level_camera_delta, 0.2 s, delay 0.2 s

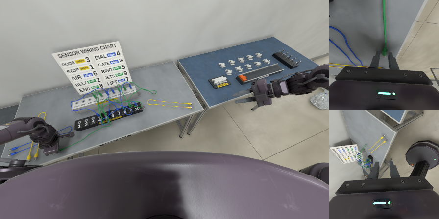R 367 456 326, -65 73 22, 54 64 -54, 28. L -634 682 117, -39 91 -16, 37 0 -93, 24. Base. Head 0 60. Camera 706, 0 87 50, 100 0 0

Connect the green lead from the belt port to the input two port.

R500500500 L500509500500500500476 B500500500 E499500
